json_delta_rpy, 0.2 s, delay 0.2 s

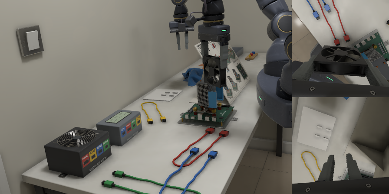R 477 -328 242, 0 0 -100, -99 -14 0, 24. L 331 125 262, 1 0 -100, 57 -82 0, 92. Base. Camera 320 1186 500, 22 -93 -31, -98 -20 -10

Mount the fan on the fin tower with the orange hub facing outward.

{"right": {"position": {"x": 0.2, "y": -0.4, "z": -0.3}}, "left": {"position": {"x": 2.5, "y": -46.1, "z": -13.7}, "rotation": {"roll": -0.3, "pitch": -0.2, "yaw": -14.5}, "grip": 0.78}}
